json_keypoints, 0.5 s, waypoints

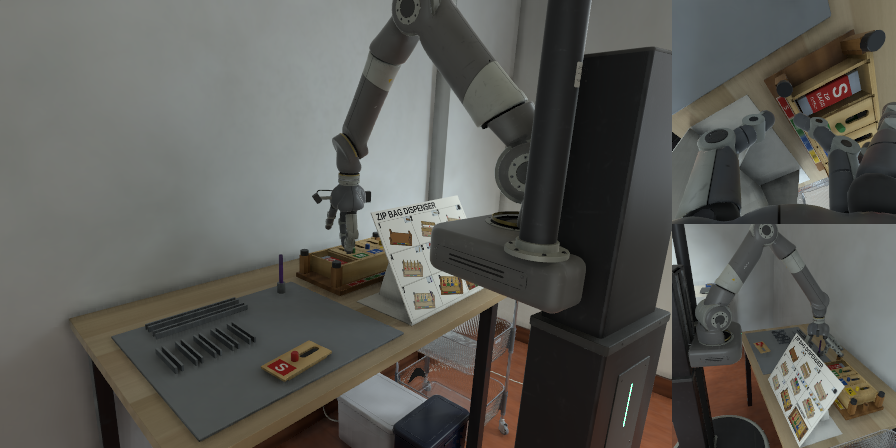R 560 72 152, 7 -3 -100, 93 -36 7, 25, tips 0 -25 176, 30 124 157, 0 23 178, -30 123 159. Base. Camera -404 749 493, 81 -54 -24, -55 -84 2
{"arm": {"points": [552.1, 76.1, 271.4, 539.2, 80.3, 150.0, 581.0, 64.2, 153.4], "thumb": [0.0, -24.8, 175.7], "index": [30.3, 124.2, 157.3], "middle": [0.0, 23.5, 178.2], "ring": [-30.3, 123.0, 158.5]}, "base": [0.0, 0.0, 0.000]}

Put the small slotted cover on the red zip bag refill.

{"arm": {"points": [457.7, 233.3, 263.0, 448.1, 241.9, 141.6, 480.0, 210.3, 145.2], "thumb": [0.0, -25.0, 175.7], "index": [30.3, 124.3, 157.3], "middle": [0.0, 23.3, 178.2], "ring": [-30.3, 125.5, 156.1]}, "base": [0.0, 0.1, 0.000]}
